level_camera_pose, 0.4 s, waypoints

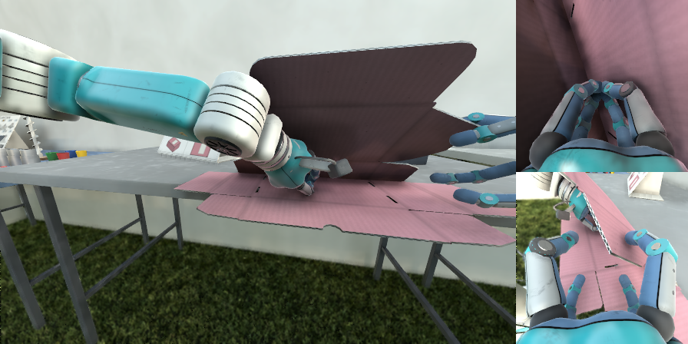R 255 42 223, -86 27 44, 50 64 59, 80, tips 0 -47 123, 46 0 123, 0 47 123, -46 0 123. L 99 102 329, 59 52 61, 24 61 -75, 0, tips 0 6 122, 5 0 123, 0 -6 124, -3 0 122. Base. Head 10 14. Camera 118, 0 25 97, 100 0 0
R564511306414527544550564559080t500500500i500500500m500500500r500500500 L525525332559552561524561425000t500500500i500500500m500500500r500500500 B500500500 E500500

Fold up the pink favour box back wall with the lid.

R564511306414528543550564558080i499500500 L525529332559554560524560423000t500471474i461500458m500541456r538500459
